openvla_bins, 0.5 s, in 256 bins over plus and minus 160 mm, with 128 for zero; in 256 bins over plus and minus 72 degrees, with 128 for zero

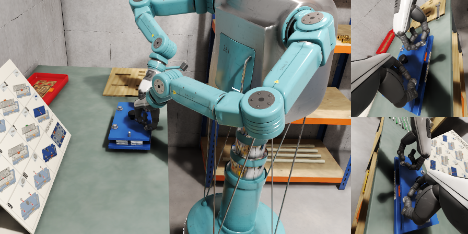R -92 -26 1219, -5 88 48, -54 38 -75, 1, tips 16 34 107, 19 57 109, 7 44 66. L -93 36 1110, -5 87 49, 72 37 -59, 1, tips 18 -35 106, 18 -58 108, 7 -43 67. Base. Camera 635, 5 -87 -49

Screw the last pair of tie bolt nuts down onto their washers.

129 127 129 125 184 159 0 128 128 128 128 128 128 128 128 127 128 127 130 124 210 174 0 128 128 128 128 128 128 128 128 127 128 128 128
